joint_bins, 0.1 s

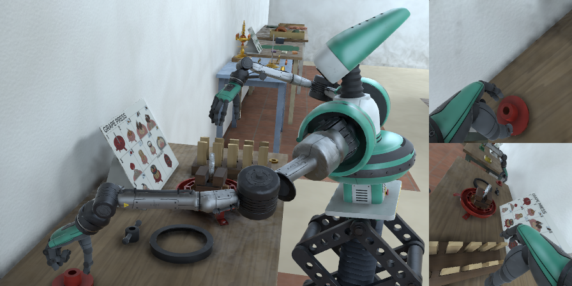R joints 95 58 -71 92 112 -77 -41, 528 -201 212, 0 -1 -100, 26 97 -1, 95, tips 15 -9 124, 21 100 126, 4 102 125, -13 103 121, -28 102 104. L joints 59 68 -39 48 84 -54 -21, 556 657 54, 0 0 -100, -99 -17 0, 60, tips 15 -10 125, 24 -84 126, 7 -84 125, -10 -40 66, -21 -39 60. Torso joints 213. Base. Camera -129 1407 697, 38 -87 -32, -91 -42 4

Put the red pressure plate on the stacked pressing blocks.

128 128 128 128 128 128 128 252 128 128 128 128 128 128 128 128 128 128 128 128 128 128 128 126 127 128 126 129 130 127 159 128 128 128 128 128 128 128 128 128 128 128 128 128 128 128 128 128 128 128
